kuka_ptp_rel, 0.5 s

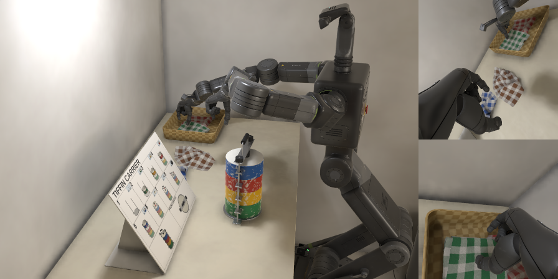R joints 86 9 -110 38 60 -50 78, 739 -170 67, 13 3 -99, 88 -46 10, 33, tips 15 14 124, 15 80 125, 6 44 74, -10 41 66, -22 39 60. L joints 124 51 -113 124 78 -56 54, 434 137 248, 0 0 -100, -91 42 0, 36, tips 15 -12 125, 15 -82 126, 6 -44 74, -10 -40 66, -21 -39 60. Torso joints 295. Base. Camera -140 1652 954, 34 -83 -44, -93 -38 0

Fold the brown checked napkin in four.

R: PTP_REL {A1 6.61, A2 9.62, A3 0.94, A4 18.33, A5 -0.72, A6 -2.06, A7 -6.44}
R: GRIP(32.4)
